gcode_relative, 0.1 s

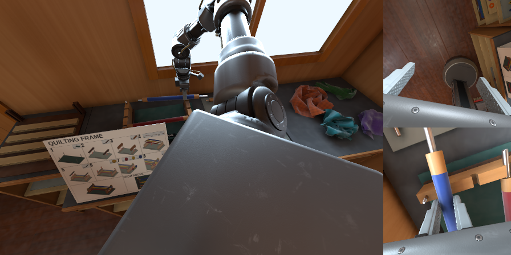R 400 -636 141, -1 1 -100, -52 86 1, 23. L 538 330 419, 0 0 -100, 0 -100 0, 110. Base. Head -64 53. Camera 82 -71 700, 26 -54 -80, -90 -44 0

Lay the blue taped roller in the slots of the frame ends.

T1 G91 G1 X0.0 Y0.0 Z0.0 A0.0 B0.0 C0.0 S0.0
T2 G91 G1 X-0.1 Y0.3 Z-0.2
M100 (base) 0.0 0.0 2.1
